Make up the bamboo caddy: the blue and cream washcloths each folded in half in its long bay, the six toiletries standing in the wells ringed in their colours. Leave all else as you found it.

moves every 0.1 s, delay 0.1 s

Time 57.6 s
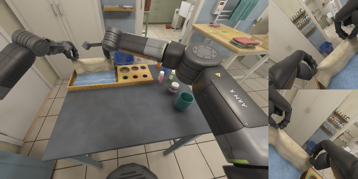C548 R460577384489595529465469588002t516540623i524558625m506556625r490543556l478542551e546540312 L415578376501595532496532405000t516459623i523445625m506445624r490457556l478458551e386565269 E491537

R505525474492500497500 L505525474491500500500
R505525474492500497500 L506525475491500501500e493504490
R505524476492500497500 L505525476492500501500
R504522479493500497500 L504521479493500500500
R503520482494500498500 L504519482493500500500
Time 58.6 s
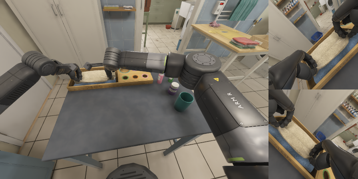C548 R464598365497600508464492593002t516539623i524557625m506556624r490543556l478542551e550546313 L419599357500600509496509401000t516459623i523445625m506445624r490457556l478458551e381571261 E491537

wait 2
Lm500506497
hold
Rt500506498i499497499m500498499r500499502l500499501 Lt500495498i500503499m500501499r500501502l500501501
Rt499494500i500506499m500508500r500499504l500499503 Lt499508500i500493500m500492500r500501504l501502505
Rt499485501i500512500m500514501r500498508l501498506 Lt499517501i500486500m500485501r500503507
Rt499484501i500512500m500514501 Lt499518502i500485501m500485502r500502507l500501504
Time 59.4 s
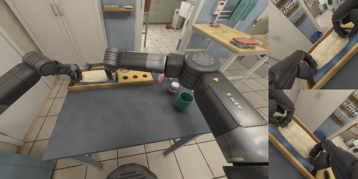C548 R464599365497600508464492593005t516538623i524559625m506558624r490542558l478541552e550546314 L418599357500600509496509400001t516460623i523444625m506443624r490458558l478459553e381571261 E491537

Rt500489501m500508501 Lt499511501i500491501m500492501r500501505
Rm500502500r500500502l500500502 Lr500500502l500500502
Rt500499500r500500502 Lr500500502
R501498499l500500502 L501497499l500500502
R501493499 L501492499
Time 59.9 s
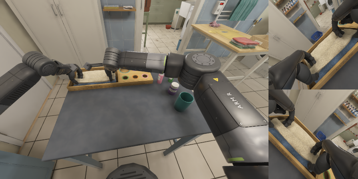C548 R464599365497600507464492593033t515523624i524571625m506570625r490540566l479540558e550546314 L418599357500600509496509400032t515477624i523430626m506430625r490460566l478460558e381571261 E491537

R502486499500502500500 L501485499500499500500l501500501
R505477500501504500500 L502473497499498500500
R510471502501505500500 L502463493498497500500t500503500i500497500m500497500l501501501
R521470505500506501500t500499500i500502500m500501500 L503456485498496500500t500508500i500492500m500492500
R532475508500507501500t500495500i500505500m500505500 L503456477498495500500t500513500i500487500m500487500
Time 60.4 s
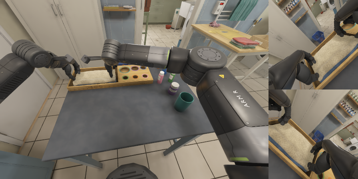C548 R466589365498600508469491595033t515523624i524571625m506570625r490540566l479539559e551542313 L419587355500600507499507400036t515478624i523428626m506428625r490460566l479461559e381567263 E491537

R543483512500508500500t500493500i500506500m500507500 L501459466498495500500t500516500i500484500m500484500e489481490
R550490514500508500500 L498466457498495499500t500518500i500483500m500483500
R554494516500508500500 L493472451498495499500t500518500i500483499m500483500
R555494516500508500500 L490477448497495500500t500517499i500484499m500483500
R555494516500508500500 L488479446497496500500
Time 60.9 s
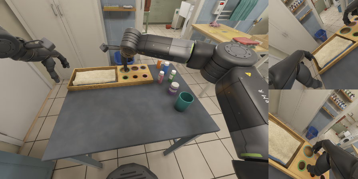C548 R489583373498600509482491598046t515516624i524577625m506577625r490540566l479539559e566538312 L417570336500600505508505400088t515505624i523402625m506402626r490460566l479461560e375559256 E491537

R555494516500508500500 L488480447497496500500
R555495515500507500500 L489482451497496500500
R556494516500508500500 L490485458497496500500
R555495516500508500500 L493489469498497500500
R554495516501508500500 L496493481
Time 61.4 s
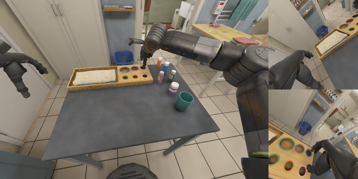C548 R517580381499600509496491600046t515516624i524577625m506578625r490540566l479539559e583538308 L411561312500600501516501401096t515512623i523395624m506394626r490460566l479461560e367554241 E491537

R554496516501507500500 L499496491
R554496516500508500500 L500498496
R553498516500508500500
R550501514500507500500
R543504511500506499500
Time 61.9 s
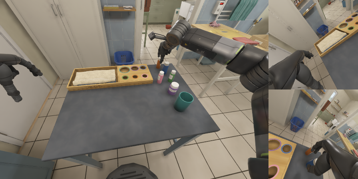C548 R544579390500600509510491599046t515516624i524577625m506578625r490540566l479539559e595539303 L410560308500600500516500401096t515512623i523395624m506394626r490460566l479461560e366553237 E491537

R534505509500505499500
R520505506501503500500
R510505502
R504503500
hold
